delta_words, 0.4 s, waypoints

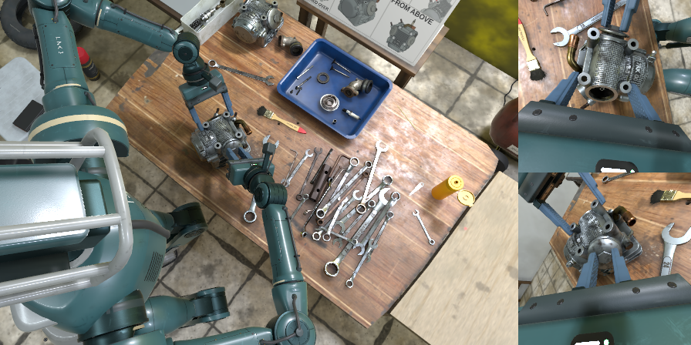R -48 1005 388, -42 55 72, 89 39 23, 24. L -105 997 486, 27 83 -49, -87 -1 -50, 82. Base. Camera 1098, 1 95 31, 100 -2 0

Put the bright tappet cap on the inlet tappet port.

R right 3 up 3 near 5 tipnear 1 cw 1 tipleft 2 close 14 L right 0 tipaway 0 close 13 B500500500
